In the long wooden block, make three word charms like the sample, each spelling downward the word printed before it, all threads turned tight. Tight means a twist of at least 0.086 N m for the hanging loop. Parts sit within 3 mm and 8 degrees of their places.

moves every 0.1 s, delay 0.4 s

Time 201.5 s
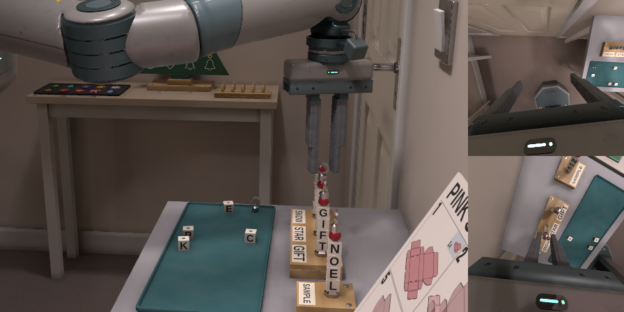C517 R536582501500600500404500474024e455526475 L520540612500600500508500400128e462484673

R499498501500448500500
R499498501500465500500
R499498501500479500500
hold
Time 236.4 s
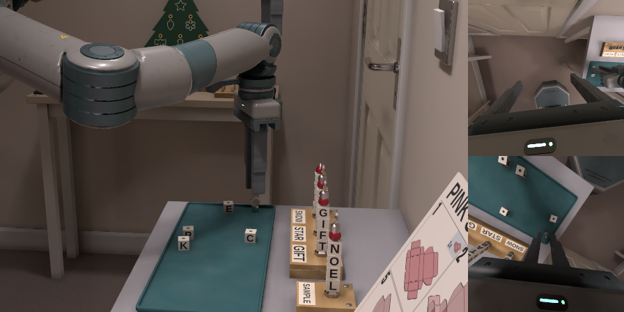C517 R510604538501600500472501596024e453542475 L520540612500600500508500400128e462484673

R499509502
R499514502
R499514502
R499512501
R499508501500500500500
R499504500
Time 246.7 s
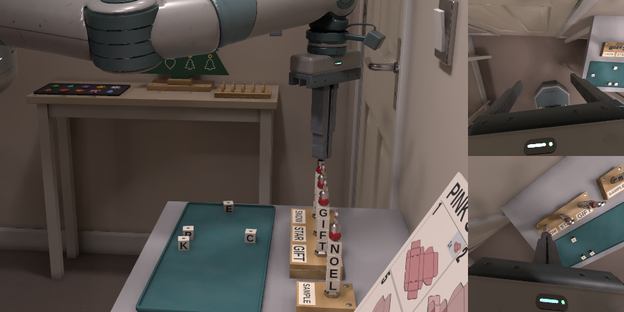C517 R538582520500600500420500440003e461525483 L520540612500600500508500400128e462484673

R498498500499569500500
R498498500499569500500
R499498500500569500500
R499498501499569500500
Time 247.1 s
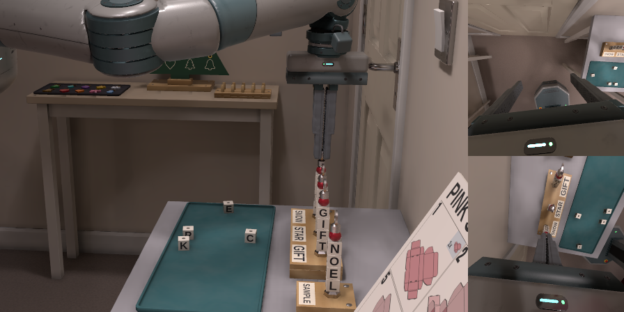C517 R538582520499600500401499513003e461526483 L520540612500600500508500400128e462484673

R499499501499557500500
R498499501499537500500
hold
hold
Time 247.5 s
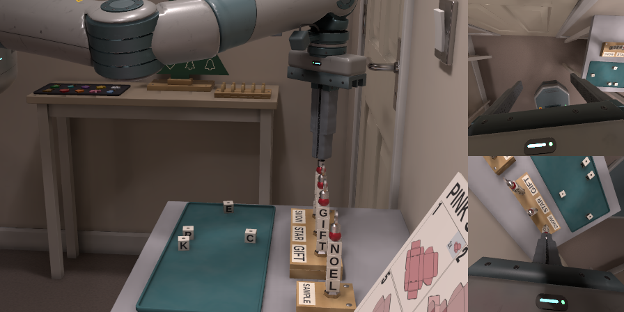C517 R538582520500600501439499579003e461527483 L521540612500600500508500400128e462484673

hold
hold
R499498501
hold
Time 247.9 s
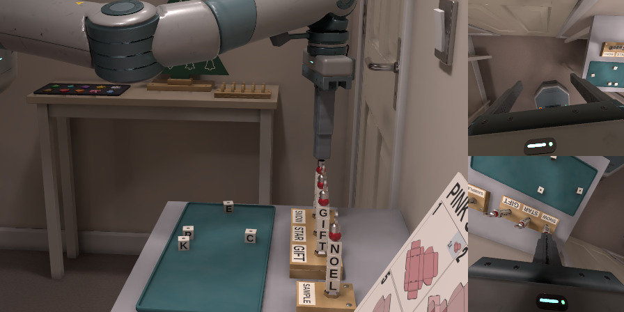C517 R538582520500600500486500599003e461528483 L520540612500600500508500400128e462484673

R499498501500500500521
hold
hold
hold
R499499501500487500500
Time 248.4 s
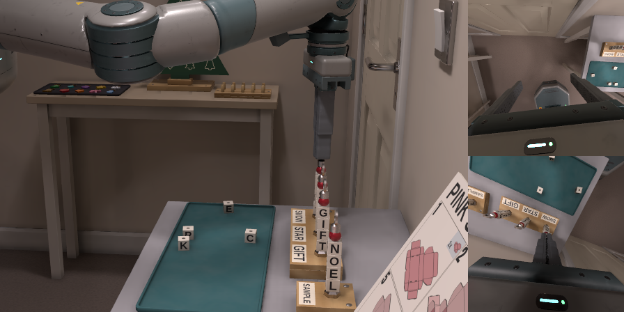C517 R538582520500600500487500599003e461528484 L521540612500600500508500400128e462484673

R499499501500465500500
R499499501500444500500
R498498501500432500500
R498498500500428499500
R498499500500427499500
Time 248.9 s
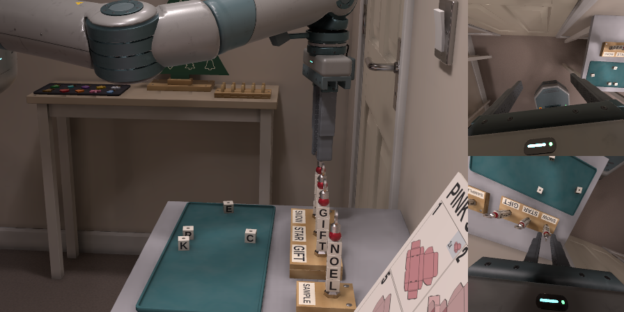C517 R538582520500600500485500599024e461528483 L520540612500600500508500400128e462484673

R499499501500426500500
R499499502500426500500
R499498502500426500500
R499498501500426500500
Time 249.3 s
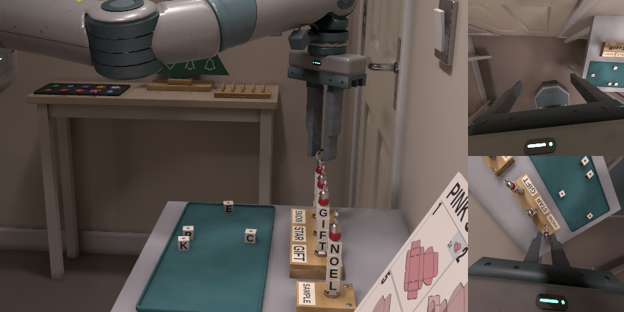C517 R538582520500600500426500567024e461527483 L521540612500600500508500400128e462484673

R499498500500427500500
R499498500500427500500
R498499501500427500500
R498499501500426500500
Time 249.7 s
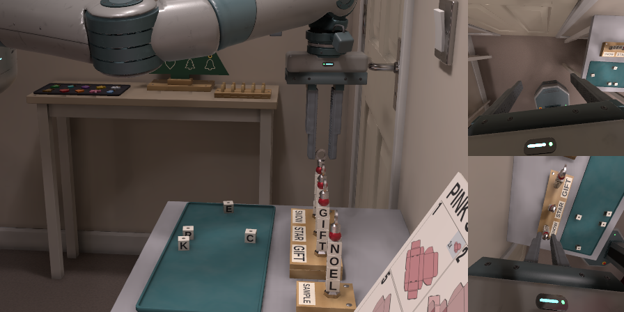C517 R538582520500600500401500489024e461526483 L521540612500600500508500400128e462484673

R498499501500433500500
R499498501500446500500
R499498501500463500500
R499498501500478500500
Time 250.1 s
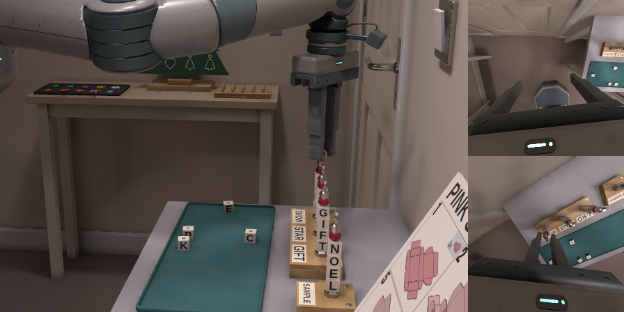C517 R538582520500600500441500419024e461524483 L520540612500600500508500400128e462484673

R499499501500489500500
hold
hold
hold
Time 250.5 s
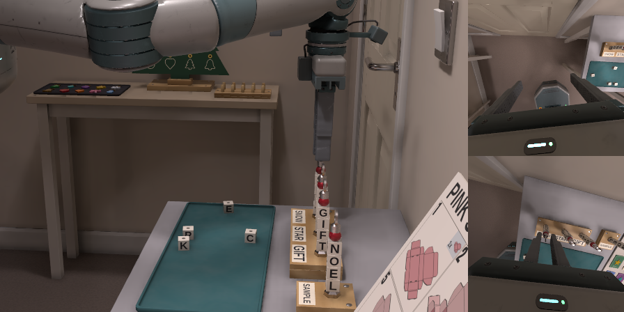C517 R538582520500600500503500400024e461524483 L520540612500600500508500400128e462484673

R499498501500500500476
hold
hold
hold
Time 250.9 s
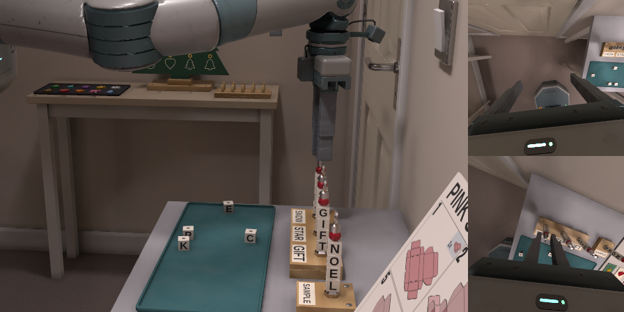C517 R538582520499600500513500401024e461524483 L520540612500600500508500400128e462484673

R498498501500511499500
R498498501499532499500
R498498501499552499500
R499498501500564500500
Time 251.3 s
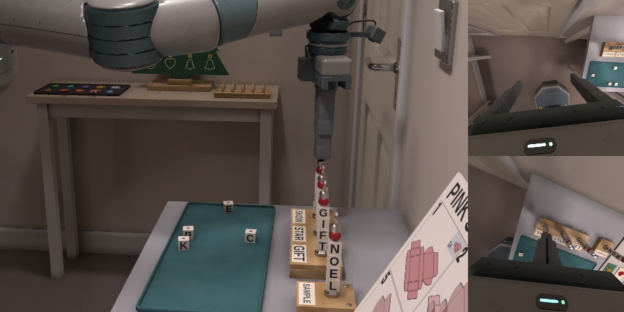C517 R538582520499600500513500401003e461524483 L521540612500600500508500400128e462484673

R499499501500568500500
R499499501500569500500
R499499501500569500500
R499499500500569500500
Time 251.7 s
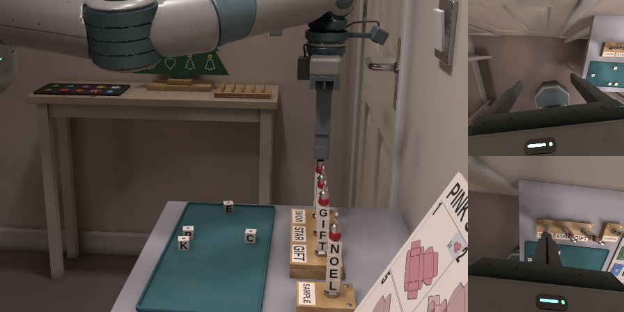C517 R537582520500600500477500403003e461524483 L520540612500600500508500400128e462484673

R499499500500569500500
R499498501499569500500
R499498501499569500500
R499498501499569500500
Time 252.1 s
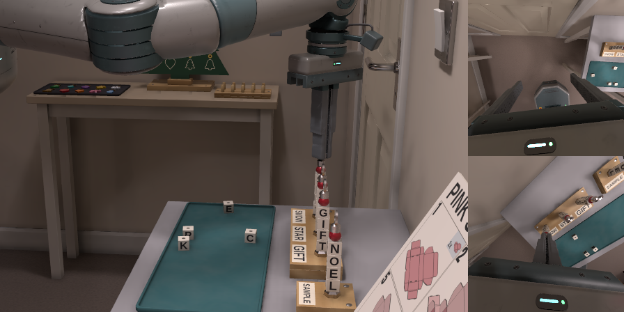C517 R538582520500600500415500447003e461525483 L520540612500600500508500400128e462484673

R498498501499569499500
R498498501499569499500
R498498501499569499500
R499498500500569500500
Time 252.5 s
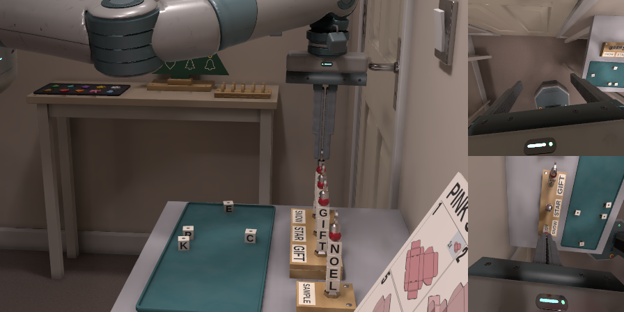C517 R538582520499600500403499523003e461526483 L521540612500600500508500400128e462484673

R499498500500558500500
R499498500500537500500
hold
hold
